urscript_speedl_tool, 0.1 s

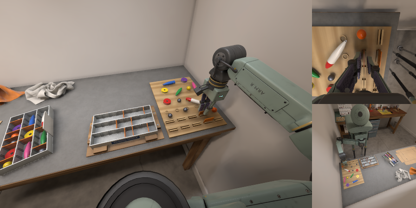R 227 411 360, 0 100 0, 24 0 -97, 15. Base. Head -14 46. Camera 1261, 0 72 69, 100 0 0

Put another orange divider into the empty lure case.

speedl(in_tool([0.000, 0.000, 0.000, 0.00, 0.00, 0.00]), a=5)
rq_move(255)
set_base([0.000, 0.000, 0.00])
set_head([0.00, 0.00])
